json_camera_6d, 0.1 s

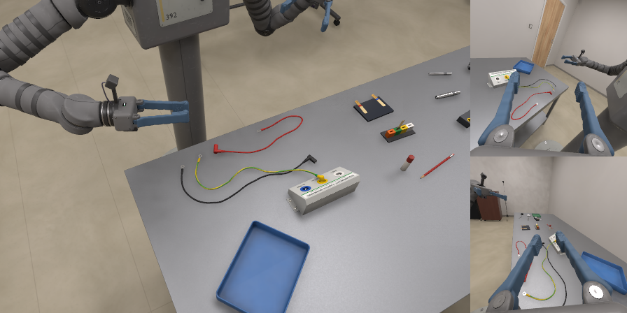R -131 -113 875, 99 -4 11, 12 59 -80, 32. L 212 -431 1070, -45 76 -47, -88 -46 11, 124. Camera 915, 2 -60 -80
{"right": {"position": [-0.131, -0.113, 0.875], "rotation": [0.036, -0.805, -0.593, 0.115, 0.592, -0.797], "gripper": 0.032}, "left": {"position": [0.212, -0.431, 1.070], "rotation": [0.128, -0.464, -0.877, -0.882, -0.457, 0.113], "gripper": 0.124}}

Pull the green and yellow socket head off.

{"right": {"position": [-0.082, -0.107, 0.878], "rotation": [0.066, -0.781, -0.621, 0.042, 0.624, -0.780], "gripper": 0.032}, "left": {"position": [0.213, -0.431, 1.070], "rotation": [0.128, -0.464, -0.876, -0.882, -0.457, 0.113], "gripper": 0.124}}
